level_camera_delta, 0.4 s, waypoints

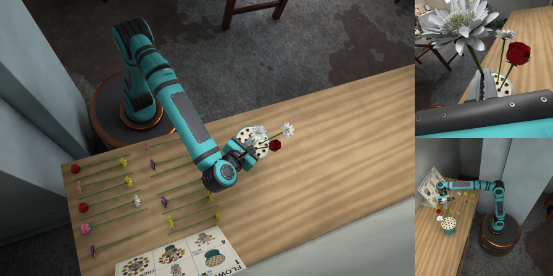R 261 858 343, 62 35 70, 75 1 -66, 4. Base. Camera 1968, 10 92 37, 99 -11 0

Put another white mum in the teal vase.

R503515503501501498502 B500500500
